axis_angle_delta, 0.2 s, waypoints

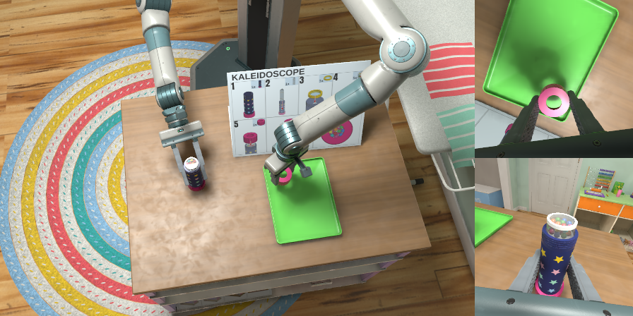R 648 364 75, 44 79 -42, 88 -48 0, 46. L 452 547 53, 0 0 -100, 99 -12 0, 55. Base. Camera 929 809 1395, -29 -28 -92, -67 74 -1

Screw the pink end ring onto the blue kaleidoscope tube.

right position: 0.0 0.0 -0.1; rotation: -0.84 -0.41 -0.36 0.1; gripper: 3.6
left position: 3.0 -3.1 5.9; rotation: -0.01 0.01 1.00 8.0; gripper: 4.5
base: 0.0 0.0 0.0
